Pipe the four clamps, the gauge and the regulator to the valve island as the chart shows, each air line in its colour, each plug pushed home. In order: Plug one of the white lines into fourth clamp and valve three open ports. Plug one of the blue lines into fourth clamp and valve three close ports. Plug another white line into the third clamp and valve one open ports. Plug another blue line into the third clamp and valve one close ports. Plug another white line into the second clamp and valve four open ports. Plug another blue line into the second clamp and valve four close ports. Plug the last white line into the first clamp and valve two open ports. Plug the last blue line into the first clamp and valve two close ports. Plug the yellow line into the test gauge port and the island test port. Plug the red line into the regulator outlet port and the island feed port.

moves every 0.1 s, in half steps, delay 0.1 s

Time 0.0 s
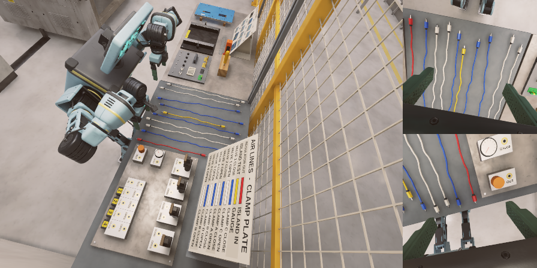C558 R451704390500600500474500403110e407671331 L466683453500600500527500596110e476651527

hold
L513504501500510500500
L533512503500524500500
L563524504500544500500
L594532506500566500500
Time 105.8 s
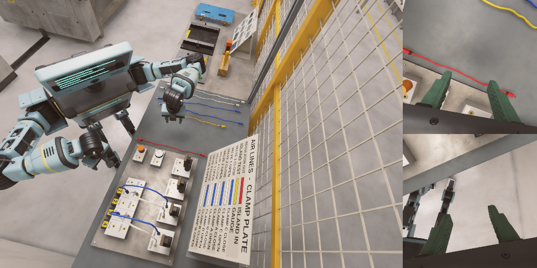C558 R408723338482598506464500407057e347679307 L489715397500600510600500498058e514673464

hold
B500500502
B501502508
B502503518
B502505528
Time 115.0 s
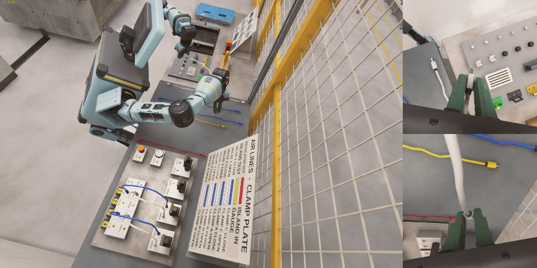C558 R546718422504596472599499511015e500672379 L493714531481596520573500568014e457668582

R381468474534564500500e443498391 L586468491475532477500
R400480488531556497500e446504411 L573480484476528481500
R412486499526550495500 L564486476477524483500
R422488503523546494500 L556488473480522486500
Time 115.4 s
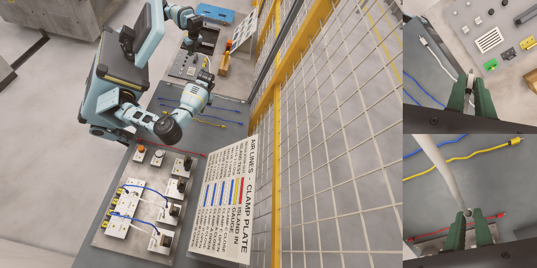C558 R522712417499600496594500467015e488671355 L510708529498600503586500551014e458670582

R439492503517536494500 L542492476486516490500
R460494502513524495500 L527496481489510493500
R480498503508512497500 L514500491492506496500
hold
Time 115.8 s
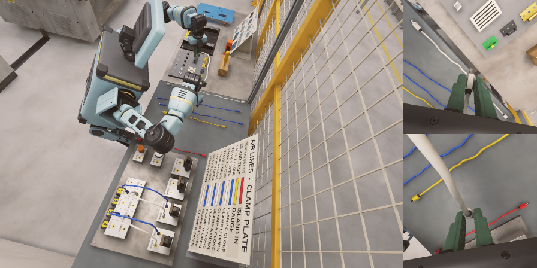C558 R511710418504600507584501446015e480672346 L518706524504600493591499541014e461672580

L500500500
hold
hold
hold
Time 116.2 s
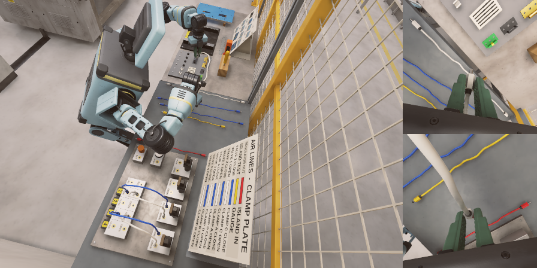C558 R510711418504600507584501446015e479673345 L518706524505600492591499540014e461672580

hold
hold
L499500498
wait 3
B500499498
B499498491
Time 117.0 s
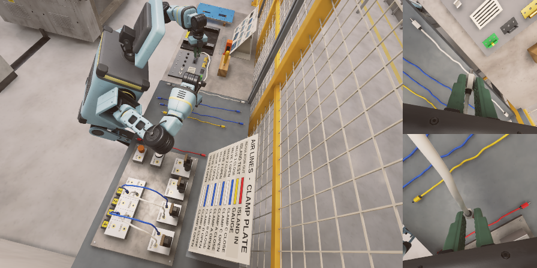C558 R510711418504600507584501446015e479673345 L518706524504600492591499541014e461672580

L500500500 B498497480
B497495470
B497493460
B496491452
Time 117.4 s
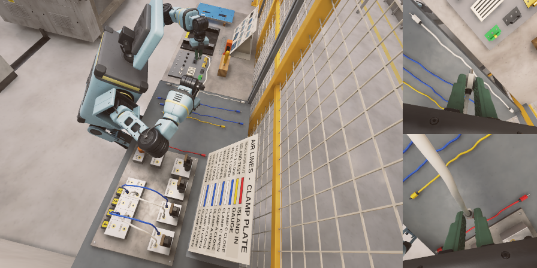C558 R507711411504600507581501442015e473673340 L520706516504600492593499536014e467672575

B495490443
B494489436
B493488430
B493487426
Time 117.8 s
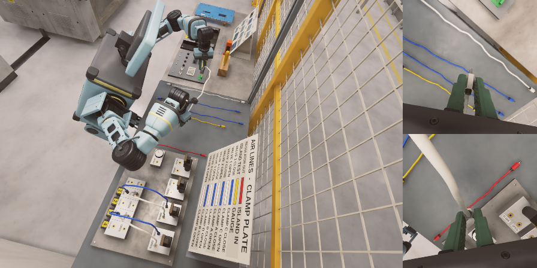C558 R496711389505600506570501429015e450673324 L526706490502600491598499520014e483672558

B493486422
B492485420
B492485419
R498498501 B492486419
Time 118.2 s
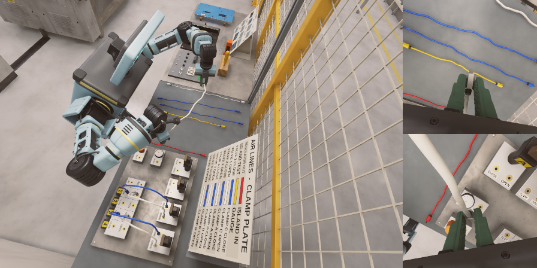C558 R475711362506600505552501415015e415673310 L527706454500600491600499497014e501672529

B493487421
B493487424
B493487428
B494488434
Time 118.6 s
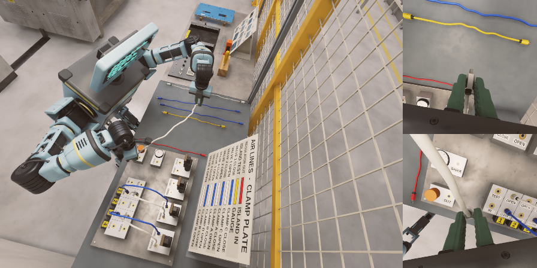C558 R447710340507600503531501405015e376673303 L519706417498600491596499474014e511672497

B495490441
B495491449
B496493458
B497494467
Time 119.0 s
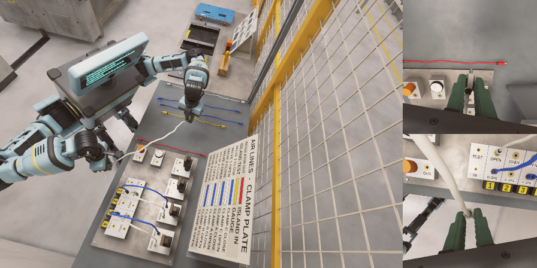C558 R425711329508600502515501401015e347673305 L509706393497600492591499458014e514672471

B498496477
B499498487
hold
hold
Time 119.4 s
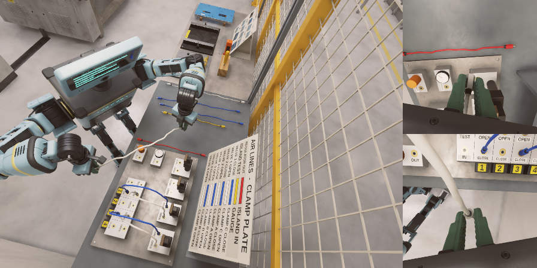C558 R412711325508600501506501400015e334673307 L501706381496600492587499450014e514672460

hold
hold
hold
R499502492 L494504472492488503500
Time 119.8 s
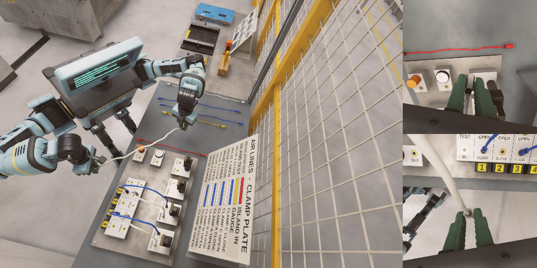C558 R412711325508600501506501400015e335673307 L502706381496600492587499450014e514672460

R497506482499502498500 L486510439486472507500
R494512466500504496500 L474520396476454509500
R490516455502506493500 L466528361465440509500e487508437
R488518445501506491500 L461532342457430505500e479504427
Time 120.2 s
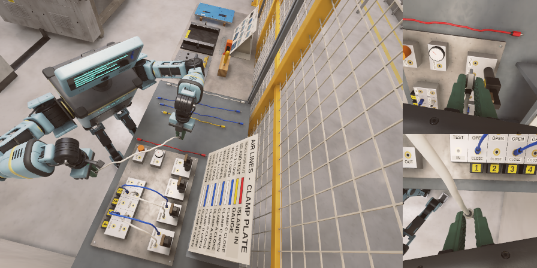C558 R411712320510600501504501400015e332675307 L497709365495597478596499473014e513674454

R488520438499508492500 L461534337456426501500e469500416
R487524430499508492500 L461538344458426496500e455500402
R486526422498508490500 L465542359465430492500e441502394
R485526418498510488500 L476544394476444492500e442506406
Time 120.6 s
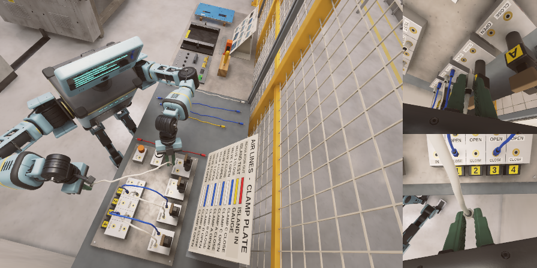C558 R408716308515599501499501400015e325680307 L490716336510588454598499521014e506674436

R485526420498510488500 L486544428485456495500e449510427
R487526426498508490500 L502554454492466496500e461522442
R489522430498508490500 L515564465497470499500e467530450
R490520438499508492500 L521566471500474500500
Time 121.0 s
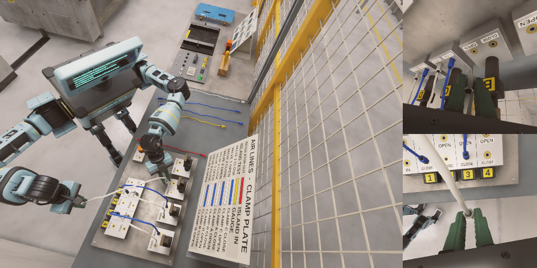C558 R405722289524597498492500400014e319686308 L486728318531582452583500555014e495677419

R491518446500506494500 L523562475500478500500
R492512462498504494500 L519550482499484498500
R496506478 L515534488499490498500
R498502490499502498500 L507516495
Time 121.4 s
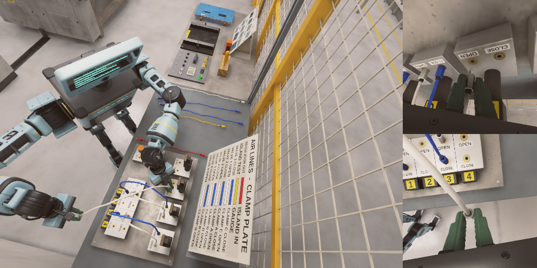C558 R403726279528596497488500401014e317689308 L490740313538582457575500566014e489685411

hold
hold
L500500500
hold
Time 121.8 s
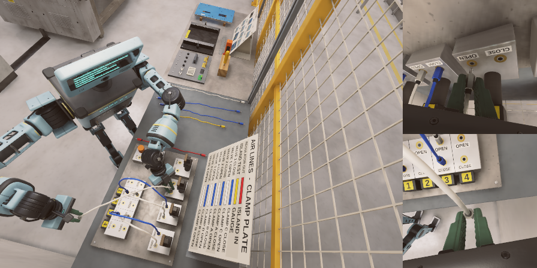C558 R403726278529596496487500401014e317689308 L491742312539582457574500568014e489686410

hold
R500498500
R501498502 L502500499
hold
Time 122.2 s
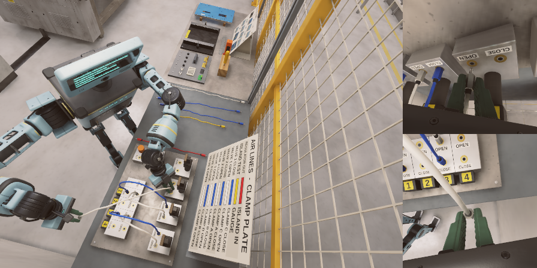C558 R402726278529596496487500401014e317689308 L491742312539582457574500568014e489686410

hold
hold
hold
L498504501
L496508501
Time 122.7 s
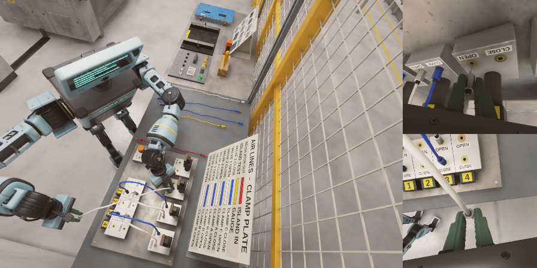C558 R403726278529596496487500401014e317689308 L491742312539582457574500568014e489686410

L496510500
L497512499501500502500
L498512501
L498512501
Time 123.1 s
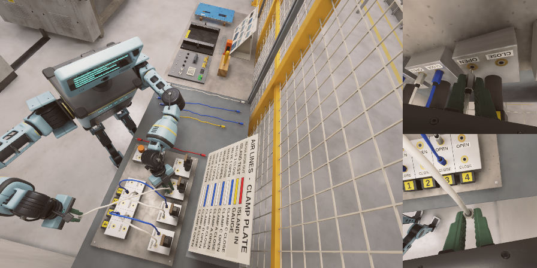C558 R403726278529596496487500401014e317689308 L490743312539582458574500568014e489687410

L500512500
L500514500
L500516500
L500518500
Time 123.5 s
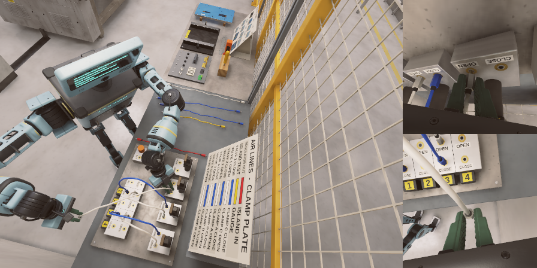C558 R403726278529596496487500401014e317689308 L491746312539582458574500568014e489688410

L500518500
R501500497 L500522500
L500524500503500501500
L500528500e495508493
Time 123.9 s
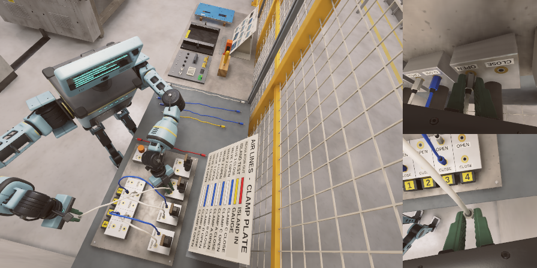C558 R402725278529596496487500401014e317689308 L490747312539581457574501568014e489689410

L500526500e497506497
L498530501
L498534501
L502502499503500501500
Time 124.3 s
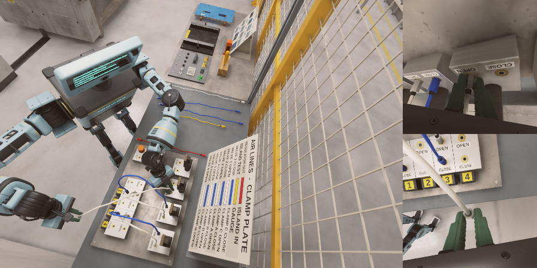C558 R402725279529596496487500401014e317689308 L491748312540581456573500568015e489689410

L500500500503500503500
hold
L500500500
R500500500
